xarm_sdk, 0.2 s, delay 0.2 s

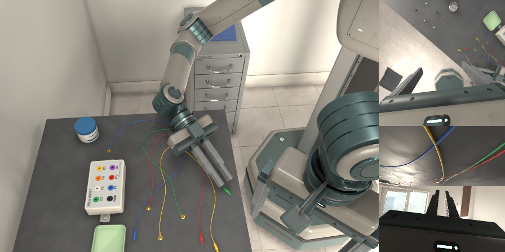R 584 -169 36, 26 90 -34, -96 28 0, 18. L 719 35 267, 0 0 -100, 0 -100 0, 128. Camera 976 16 784, -50 -38 -78, -60 80 0
right.set_servo_cartesian([584.1, -169.3, 35.7, 179.2, 69.9, -106.8])
right.set_gripper_position(117)
left.set_servo_cartesian([719.5, 34.6, 267.5, -179.9, 0.1, 0.0])
left.set_gripper_position(850)

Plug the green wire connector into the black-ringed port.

right.set_servo_cartesian([585.5, -164.2, 30.6, 178.9, 69.9, -106.6])
right.set_gripper_position(107)
left.set_servo_cartesian([719.5, 34.7, 267.5, -179.9, 0.1, 0.0])
